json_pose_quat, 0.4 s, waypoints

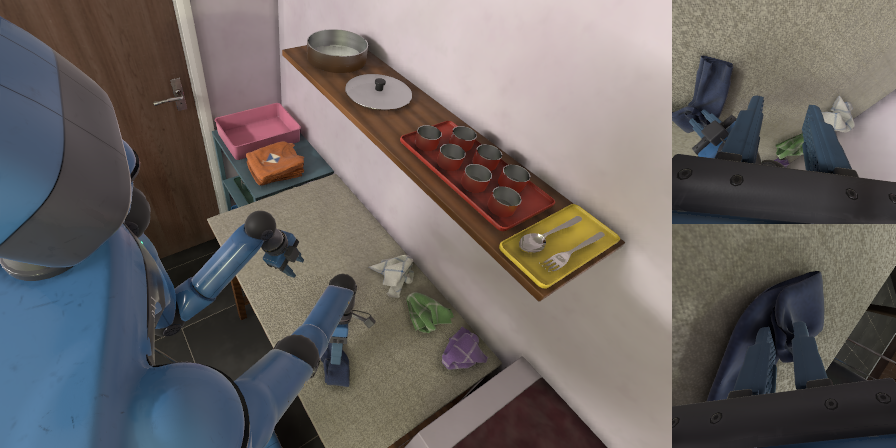R 447 -9 37, -31 -46 -83, -47 -68 56, 21. L 431 221 225, 37 -6 -93, 80 52 29, 40. Base. Camera 136 -359 1147, 39 54 -75, 85 -52 7
{"right": {"position": [0.447, -0.009, 0.037], "rotation": [0.277, 0.913, -0.286, -0.085], "gripper": 0.021}, "left": {"position": [0.431, 0.221, 0.225], "rotation": [0.179, 0.484, 0.854, 0.067], "gripper": 0.040}, "base": [0.000, 0.000, 0.000]}

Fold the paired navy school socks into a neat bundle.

{"right": {"position": [0.458, 0.008, 0.066], "rotation": [0.277, 0.914, -0.285, -0.084], "gripper": 0.020}}
